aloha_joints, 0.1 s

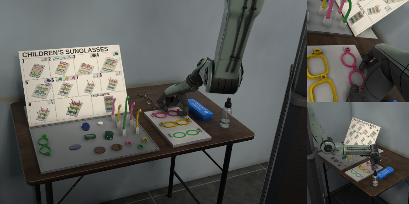R joints 72 15 66 36 -68 -75, 345 -445 15, 0 0 -100, 99 -13 0, 29, tips 23 23 130, 23 88 130, 8 54 77, -13 51 69. Torso joints 725. Base. Camera 8 897 722, 27 -86 -43, -94 -33 6
[1.265, 0.256, 1.157, 0.625, -1.184, -1.314, 0.25, 0.023, 0.023, 0.130, 0.023, 0.088, 0.130, 0.008, 0.054, 0.077, -0.013, 0.051, 0.069, 0.725, 0.000, 0.000, 0.000]

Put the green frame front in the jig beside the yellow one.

[1.265, 0.256, 1.157, 0.625, -1.184, -1.313, 0.29, 0.021, 0.020, 0.133, 0.022, 0.092, 0.134, 0.008, 0.052, 0.086, -0.013, 0.048, 0.077, 0.725, 0.000, 0.000, 0.000]
